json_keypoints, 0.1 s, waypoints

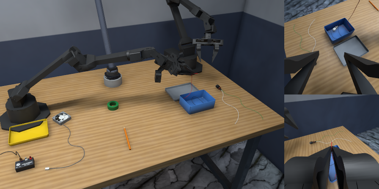R 372 219 180, 45 75 -49, 86 -51 1, 1. L 295 388 166, 46 -36 -81, -65 -76 -3, 53. Camera 1064 -459 699, -71 43 -56, 52 85 0
{"right": {"points": [317.9, 128.6, 238.5, 362.4, 224.1, 180.2, 380.8, 213.2, 180.3]}, "left": {"points": [239.5, 431.2, 263.8, 270.8, 360.4, 165.0, 318.4, 416.0, 167.4]}}

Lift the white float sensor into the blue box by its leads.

{"right": {"points": [322.6, 126.8, 238.3, 367.0, 222.6, 180.2, 385.7, 211.5, 180.3]}, "left": {"points": [240.0, 431.2, 264.0, 270.6, 360.6, 165.0, 318.5, 415.8, 167.4]}}
